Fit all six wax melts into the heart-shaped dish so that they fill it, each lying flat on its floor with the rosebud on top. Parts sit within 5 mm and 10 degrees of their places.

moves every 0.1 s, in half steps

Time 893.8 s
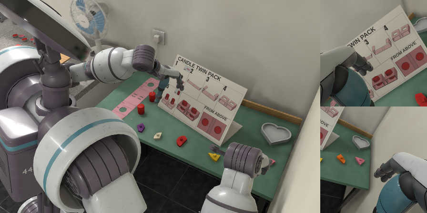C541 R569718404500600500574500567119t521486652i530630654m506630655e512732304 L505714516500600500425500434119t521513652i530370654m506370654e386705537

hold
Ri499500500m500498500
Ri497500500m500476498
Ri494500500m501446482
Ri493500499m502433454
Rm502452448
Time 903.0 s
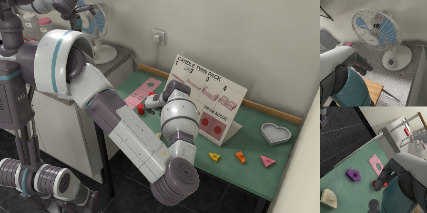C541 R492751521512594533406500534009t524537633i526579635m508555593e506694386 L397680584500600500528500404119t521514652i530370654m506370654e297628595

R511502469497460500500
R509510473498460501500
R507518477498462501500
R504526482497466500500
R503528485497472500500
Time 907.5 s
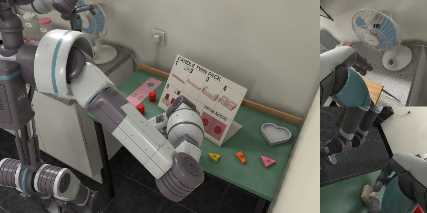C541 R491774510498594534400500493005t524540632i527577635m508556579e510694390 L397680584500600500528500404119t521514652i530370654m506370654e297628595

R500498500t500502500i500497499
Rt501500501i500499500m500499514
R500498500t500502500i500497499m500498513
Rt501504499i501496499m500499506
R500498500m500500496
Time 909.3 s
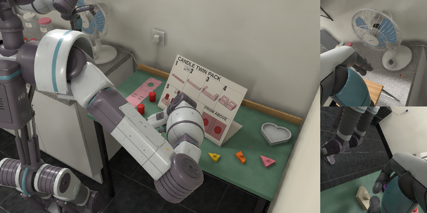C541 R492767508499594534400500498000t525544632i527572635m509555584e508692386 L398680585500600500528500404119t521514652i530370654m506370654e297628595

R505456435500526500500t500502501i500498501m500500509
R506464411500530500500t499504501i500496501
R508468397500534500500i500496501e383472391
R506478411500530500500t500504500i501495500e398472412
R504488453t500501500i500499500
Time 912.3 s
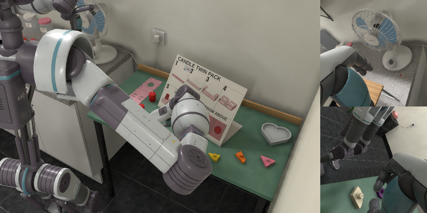C541 R493762508494594534402501481006t524539633i526578635m509554593e515687391 L397680584500600500528500404119t521514652i530370654m506370654e297628595

R487538500i500499500
R489540499t500502499i500497499m500500498
R493538501t500499500i500500501m500501500
R496534501t500502500i500498500m500500499
R498528501t500500501i500501501m500500501
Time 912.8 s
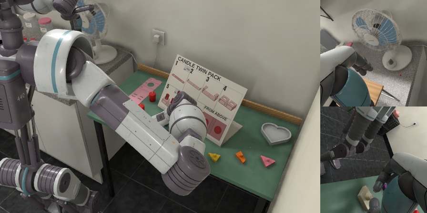C541 R491770508494594534402500481005t524540633i526576635m509554592e514690393 L397680584500600500528500404119t521514652i530370654m506370654e297628595

R500520500m500500501e502500503
R502514499
R502506499
hold
hold
hold
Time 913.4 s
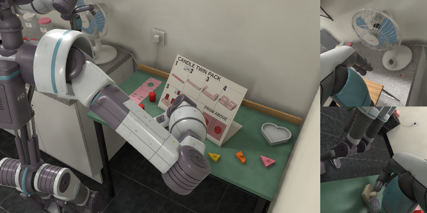C541 R491774508494594534402500481005t524540633i527576635m509554593e515690393 L397680584500600500528500404119t521514652i530370654m506370654e297628595

R502504499499498506500t500503500i500497501
R503504500498498507500t500505500i500496501
Rt500500499i500496501
R501504502t500499499i500495500
R500504500501500502500t500501499i500499500
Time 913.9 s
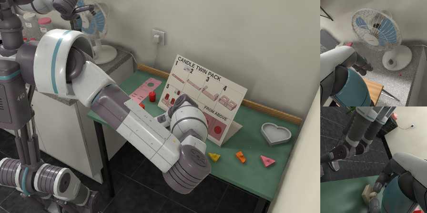C541 R491774508491594533402497481002t524540633i527572635m509554593e515690394 L397680584500600500528500404119t521514652i530370654m506370654e297628595

Rt501505498i500499499m500500498
Rt501507498i500499499m500499496
Ri500498499
Ri501497499m500500496
R500496500m500500496
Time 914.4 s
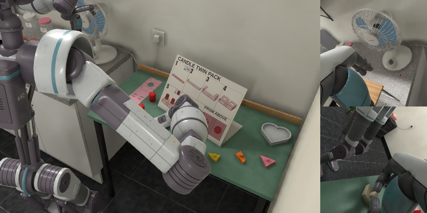C541 R491774508490594533402496481000t524542633i527572634m509554588e515690394 L397680584500600500528500404119t521514652i530370654m506370654e297628595

R499486498m500500496
R502470499500502500500t501503498i500497499m500500496
R506454498500508500500t501502499i500499500m500500496
R519448492500512500500m500501498
R536450484499518498500t500502500i500499500m500501500
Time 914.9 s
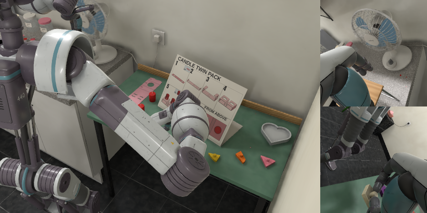C541 R493765508492594534401497486001t524542633i527573635m509554582e514688391 L397680584500600500528500404119t521514652i530370654m506370654e297628595

R554450478500526500500i500498499
R563448470500532500500t500503499i500497499
R566438464500538500500m500500499e452488439
R563426460499540498500t501504498i501496498m500500498
R560416460500542500500m500501497
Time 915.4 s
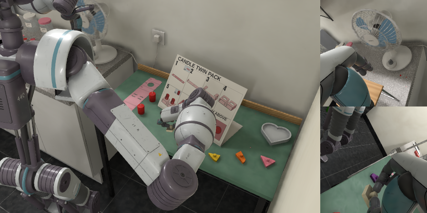C541 R509749500502594534401497516001t524543633i527573635m509555582e504686377 L398680584500600500528500404119t521514652i530370654m506370654e297627595

R558416457500542500500m500501497
R559418456500542500500t501505498i501496498
R561424455499542498500e454486458
R565434454499542498500e457486462
R571446451500542500500e457492465
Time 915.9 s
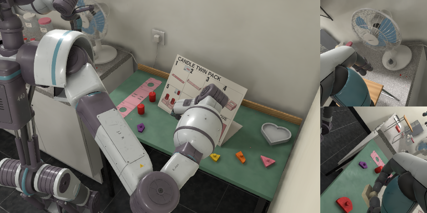C541 R525730488514594531413497550001t524543633i528573635m509556579e491683366 L397680584500600500528500404119t521514652i530370654m506370654e297628595

R578456454502542499500e455524482
R584470454502542499500e459544497
R589490455500542500500
R595506459500542500500
R600520465499542498500
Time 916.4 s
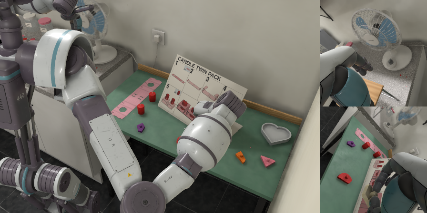C541 R547726477523594524436496577001t524543633i528573635m509556579e483689363 L397680584500600500528500404119t521514652i530370654m506370654e297627595

R600536469499542498500
R601548476499542498500
R600560485500542497500e507518515
R596570496500540497500
R592576504500540497500
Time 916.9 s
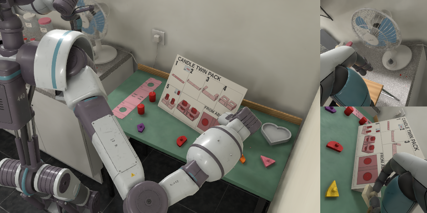C541 R572740472530594514467496594001t524543633i528573635m509556579e484694367 L397680584500600500528500404119t521514652i530370654m506370654e297629595

R588576517500542497500
R585580527500542497500
R581576538500542497500
R580566549500542497500
R581548561499542496500
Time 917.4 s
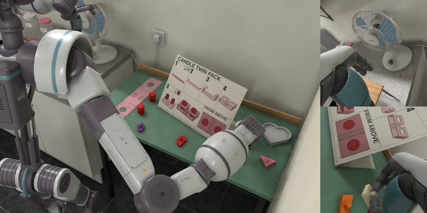C541 R593758480532595503502496600001t524543633i528573635m509556579e492701378 L397680584500600500528500404119t521514652i530370654m506370654e297628595

R587530569499540496500
R593514572500538497500
R597506571500534497500
R602506565500528497500
R605504559500522497500
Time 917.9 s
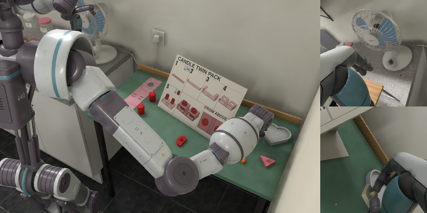C541 R617761496532594493531497595001t524543633i528573635m509556579e508704397 L397680584500600500528500404119t521514652i530370654m506370654e297628595

R609504554500516497500
R610504549500512497500
R603504544500510497500
R594502538499510498500
R580506531
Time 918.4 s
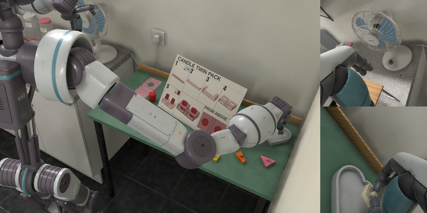C541 R642762506531595489541497591001t524543633i528573635m509556579e524698420 L398680584500600500528500404119t521514652i530370654m506370654e297628595

R564512523
R542522515500500497500
R522524508
R507522502t500504499i500495498m500500499
Ri500496498
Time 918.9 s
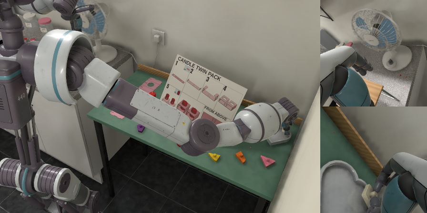C541 R650767508532594489541497591001t524543633i527573635m509556579e529697433 L398680584500600500528500404119t521514652i530370654m506370654e297628595

Rt500502500i500497499m500500501
Rt501501500i500498500m500499503
Ri500498499m500499504
Rt501502499m500499504
R501502504500498500500
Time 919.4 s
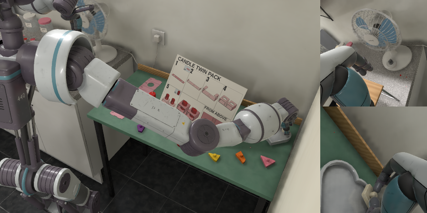C541 R650767508532594489541497591001t524542634i527573635m509555582e529697433 L397680584500600500528500404119t521514652i530370654m506370654e297628595

R503502508500494500500
R502504506
R502504503
R500508500
R500508500
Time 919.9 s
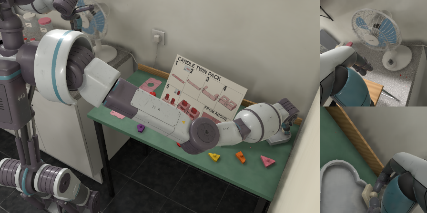C541 R650768509532594490538497592001t524542634i527573635m509555584e529697435 L397680584500600500528500404119t521514652i530370654m506370654e297628595

R499508498
R500508500
R501508502
R502508503
R504508502
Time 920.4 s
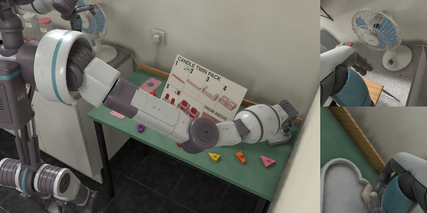C541 R651770509532594490538497592001t524542634i527573635m509555584e529698436 L397680584500600500528500404119t521514652i530370654m506370654e297628595

R503508500
R503508500
R501508502
Rm500500501
Rt500503499
Rt500504499i500497499m500500499
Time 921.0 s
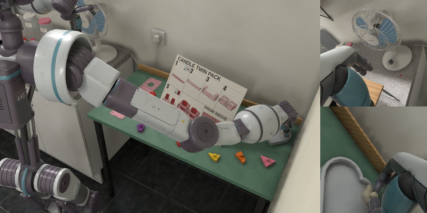C541 R651771509532594490538497592001t524542633i527572634m509555584e529699438 L397680584500600500528500404119t521514652i530370654m506370654e297628595

Rm500501497
Rt501505499i501496499m500500497
Rt500502499i500498499m500500499
R502504499t501500500i500501500m500499502
R502502499t500499500
Rt500499500i500501500m500500502
Rt500498500i500501500
Ri500502500
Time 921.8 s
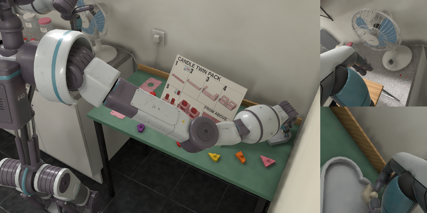C541 R651771509532594490538497592002t524541633i527573634m509554584e529698437 L397680584500600500528500404119t521514652i530370654m506370654e297628595

R500502500t500496500i499505500
Rt500495500
Ri499504500
R500500500t500497501
R500488500t500499501
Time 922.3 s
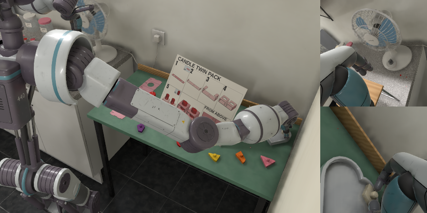C541 R651771509532594490538497592010t524536633i526578634m509555584e529699437 L397680584500600500528500404119t521514652i530370654m506370654e297628595

R499472498t500501500
R494454492500510500500t500502500i500500501m500500503
R482448481500520500500m500500505
R469458464500530500500m500500506
R458470449500534500500m500500505
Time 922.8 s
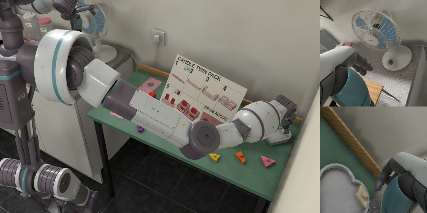C541 R648761506531594486549497587009t524537633i526579635m509554589e528696426 L397680585500600500528500404119t521514652i530370654m506370654e297628595

R449482438498538501500m500500504
R446482435500540500500
R447484432500542500500
R448484431500544503500
R450484433501542504500
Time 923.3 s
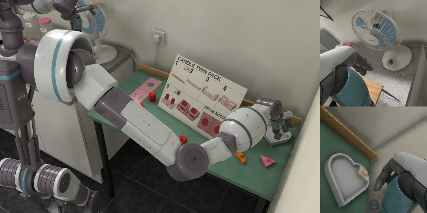C541 R634757490524594478575496566009t524537633i526579635m509554593e516703409 L397680584500600500528500404119t521514652i530370654m506370654e297628595

R450484433501542504500
R450486433502542503500
R451484434504542505500
R448486437504542505500
R447486440504542505500
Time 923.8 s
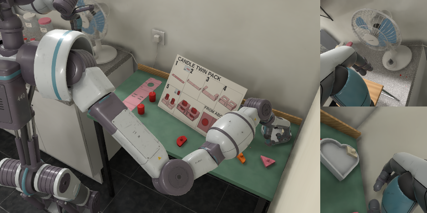C541 R621753474513596475594496535009t524537633i526579635m509554593e504712401 L397680584500600500528500404119t521514652i530370654m506370654e297628595

R447488442505542503500
R445488447507540505500
R440488450507540505500
R438488454505540503500
R433490461505542503500
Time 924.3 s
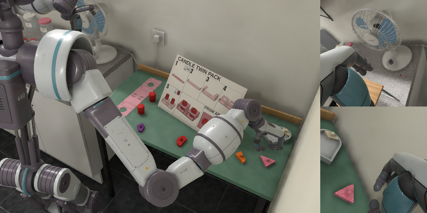C541 R607749461503598479600497501009t524537633i526579635m509554593e492721398 L397680584500600500528500404119t521514652i530370654m506370654e297628595

R428490467505542503500e460530501
R421492478505542503500e461530505
R417494489504540502500
R413498505504540502500
R412500521504540502500
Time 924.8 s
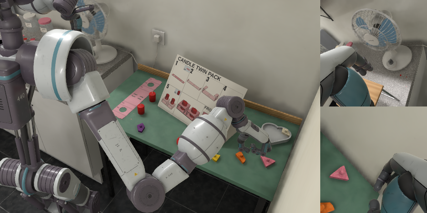C541 R587746456497599485594497466009t524537633i526579635m509554593e481729400 L397680584500600500528500404119t521514652i530370654m506370654e297628595

R416504538502542503500e483536546
R422506546500540503500
R445506541500528503500e497528551
R465508527498516504500e493528549
R482506516500510503500e475548581
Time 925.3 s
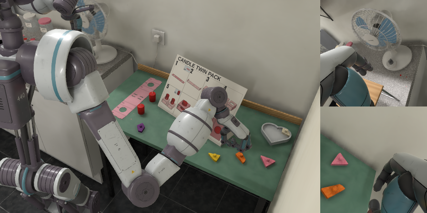C541 R571747464494599488581498441009t524537633i526579635m509554593e477738411 L397680585500600500528500404119t521514652i530370654m506370654e297628595

R486504514500510503500e447572633
R480508513500510503500e440570647
R478508517498508504500e458542605
R480508516497508502500e476520557
R483506514498508501500e483514546
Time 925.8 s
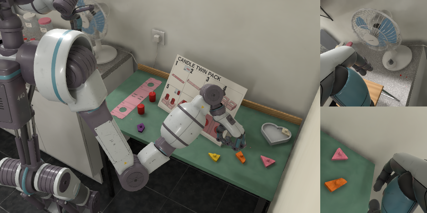C541 R567747467492599489576499435009t524537633i526579635m509554593e466750436 L397680585500600500528500404119t521514652i530370654m506370654e297628595

R480508513498510501500e476518560
R464518526498520501500e454526603
R445528541498530501500e431526636
R443540545498532501500e430518619
R456546535497528500500e444510577
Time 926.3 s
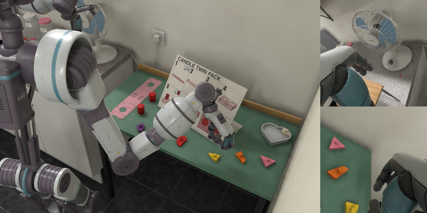C541 R557752474490599492563500422009t524537633i526579635m509554593e454755461 L397680585500600500528500404119t521514652i530370654m506370654e297628595

R475548517497518500500e457506555
R489542506498510501500e462504553
R497524502e477500539
hold
hold
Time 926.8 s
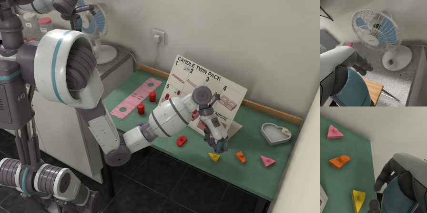C541 R554760477489599492555499417009t524537633i526579635m509554593e446756471 L398680584500600500528500404119t521514652i530370654m506370654e297628595

hold
hold
R505512496
R508524494
R511536491
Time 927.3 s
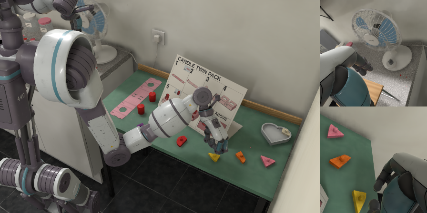C541 R555762476489599491555499417009t524537633i526579635m509554593e446756470 L397680584500600500528500404119t521514652i530370654m506370654e297628595

R511540491
R508542494
R505540496
R502534499
R502528499
